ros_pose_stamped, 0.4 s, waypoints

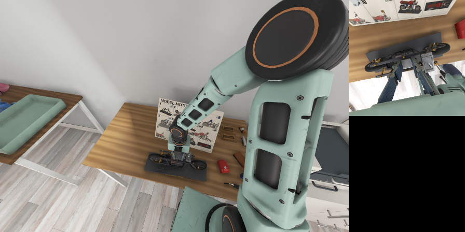R 250 247 151, 0 -1 -100, 23 -97 0, 29. Base. Camera -8 165 804, 60 25 -76, 38 -92 0
pose: {position: {x: 0.2505, y: 0.2474, z: 0.1512}, orientation: {x: 0.993, y: 0.114, z: -0.002, w: 0.002}}
gripper: {position: 0.0291}
base: {forward: 0.0000, left: 0.0000, turn_left: 0.000}

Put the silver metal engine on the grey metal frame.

pose: {position: {x: 0.2506, y: 0.2474, z: 0.1409}, orientation: {x: 0.993, y: 0.114, z: -0.002, w: 0.002}}
gripper: {position: 0.0168}
base: {forward: -0.0001, left: -0.0001, turn_left: 0.000}
